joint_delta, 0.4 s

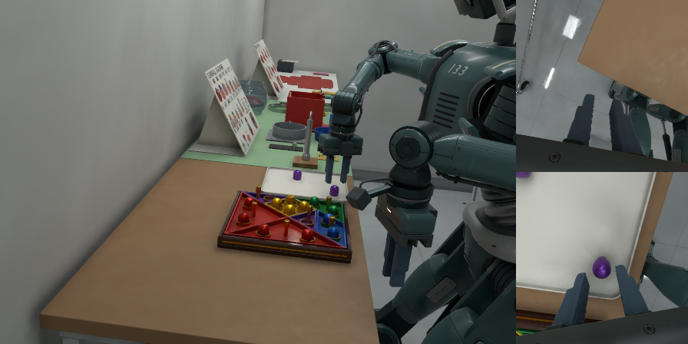R joints 96 65 -119 134 -105 71 -43, 309 -244 53, 0 0 -100, -92 -39 0, 33. L joints 105 108 -109 138 -96 90 -136, 244 395 122, 0 0 -100, 24 -97 0, 20. Torso joints 381. Base. Camera 401 1148 517, 8 -94 -32, -99 -11 8

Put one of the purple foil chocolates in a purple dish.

R482492494489481487505497 B500500500
